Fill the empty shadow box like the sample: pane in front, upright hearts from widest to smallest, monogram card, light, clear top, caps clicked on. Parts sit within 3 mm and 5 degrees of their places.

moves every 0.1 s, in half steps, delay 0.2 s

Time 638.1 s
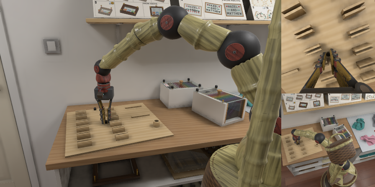C519 R453615471500600500400500501014e529495417

R558428499500494500500
R585442499500492500500
R599460499498492499500
R608474499499492498500
R607474501499490498500
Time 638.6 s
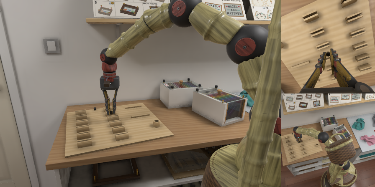C519 R463600471498600501400499497014e540484413

R608472499499490498500
R608472499501490498500
R608472499501490498500
R608472499499490498500
R607472501499492498500
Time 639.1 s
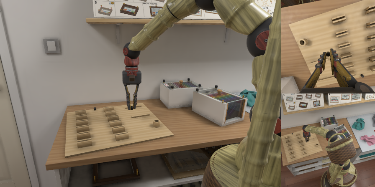C519 R490593471498600501401498489014e558472407

R607472501501492498500
R607472501501490498500
R608472499499490498500
R609472502499490498500
R609472502501490498500
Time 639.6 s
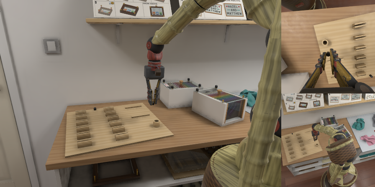C519 R518587471498600501402498481014e575464399

R607474501501490496500
R608476499501490496500
R609478502499490498500
R609480502499488498500
R609482502501490498500
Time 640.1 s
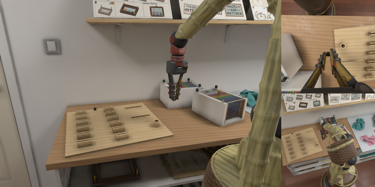C519 R545581471499600500404499472014e588459390

R612486500501492496500
R612488500501492496500
R612492500499492498500
R611496502499490498500
R609498502501490496500
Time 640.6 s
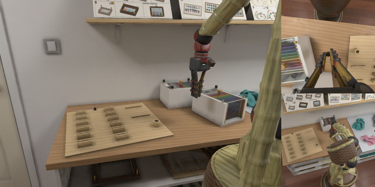C519 R573577471499600500407499464014e595457382

R605498501501490496500
R598498499501492498500
R572502500501494498500
R545506501
R518506501499498496500
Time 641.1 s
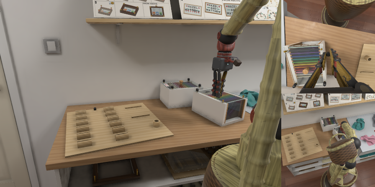C519 R600577471498600500410498457014e599457380

R506502500
hold
R501496498
hold
hold
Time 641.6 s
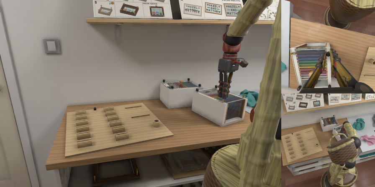C519 R606579471500600499411500455014e599457381

hold
R499498498
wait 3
R501500498
R499504498502500501500
R499508498
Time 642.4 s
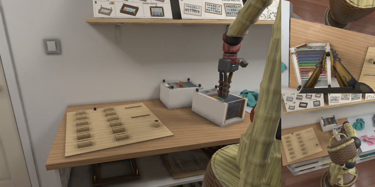C519 R606579471500600500411500455014e599457381

R501508498
R501508498
R501508498
R501508498
R501508498
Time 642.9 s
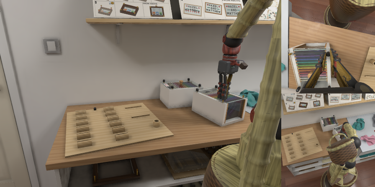C519 R606581471500600500411500455014e599457382

R501508496
R501508496
R501512496
R501516496
R499520498
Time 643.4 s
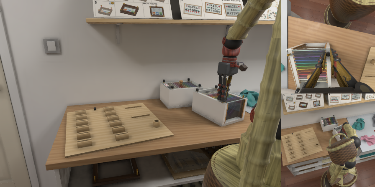C519 R606583471500600501411500455014e599458383

R501498498
hold
hold
hold
hold
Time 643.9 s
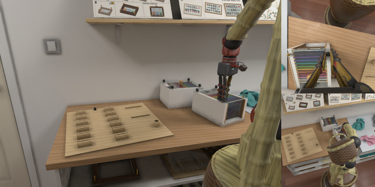C519 R606583471500600500411500455013e599458383

hold
R499494498
R499492496
hold
hold
hold
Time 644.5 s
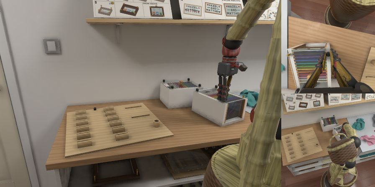C519 R606583471500600501411500455013e599458382

R499496496500500500500
hold
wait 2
R501498498500500500500
hold
hold
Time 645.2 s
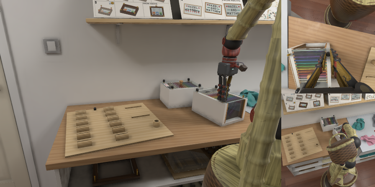C519 R606583471500600501411501455013e599458382

hold
R501498498500500500510
hold
hold
hold
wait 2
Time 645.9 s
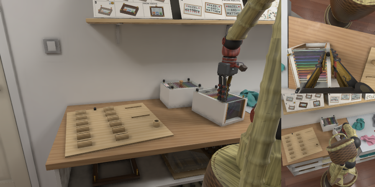C519 R606583471501600501411501455014e599458382

R501496498
hold
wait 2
R496470499499502502500
R485448502498502501500
R454454517
